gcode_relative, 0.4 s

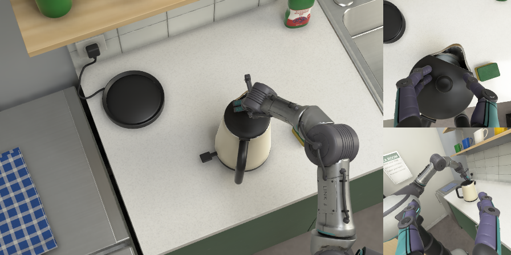R 361 -88 1343, -28 96 -7, 92 25 -29, 83, tips 0 -50 96, 8 49 97, -8 49 97. L 361 487 1133, 31 20 -93, 55 -84 0, 44, tips 0 28 96, 8 -27 97, -8 -27 97. Camera -338 330 2589, 37 17 -91, 40 -92 -1

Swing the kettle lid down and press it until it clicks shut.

T2 G91 G1 X1.2 Y0.2 Z-8.1 A0.0 B0.0 C0.0 S45.5
